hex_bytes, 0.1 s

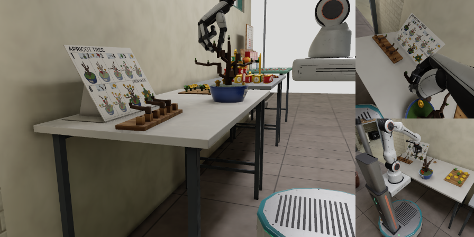R 163 -50 1330, 14 98 -13, -99 14 -2, 7, tips 21 52 176, 33 80 178, 9 80 177, -14 60 80, -31 59 73. Base. Camera 945, 0 19 98, 100 2 0

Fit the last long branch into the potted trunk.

7A671F8788217D572AFFF800800800800800800800800800800800800800800800800800800
